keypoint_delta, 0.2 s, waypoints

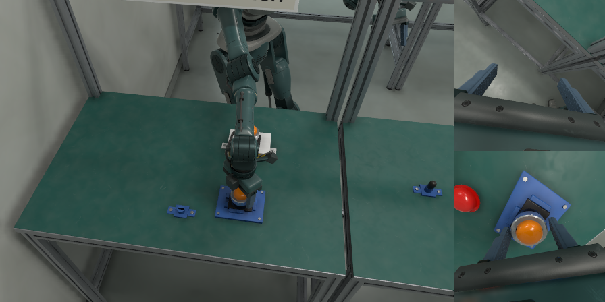R 34 886 557, -1 100 0, 59 1 -80, 68. L 596 794 1143, 18 85 -49, -94 0 -35, 110. Base. Camera 943, -1 78 63, 100 1 0

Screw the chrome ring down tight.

R500500501472500466526500531 L500500500
